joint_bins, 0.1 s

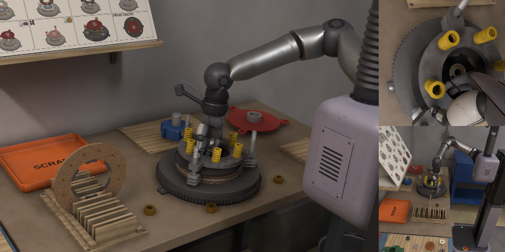R joints 112 23 63 102 -70 -65 134, 445 52 93, -29 60 -75, 33 -67 -67, 15, tips 13 33 100, 19 63 104, 5 60 105, -8 34 51. Torso joints 780. Base. Camera -399 767 676, 71 -57 -41, -60 -80 8

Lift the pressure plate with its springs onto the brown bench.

129 126 128 127 128 127 129 1 127 126 130 128 130 129 128 130 129 128 128 127 128 128 128 128
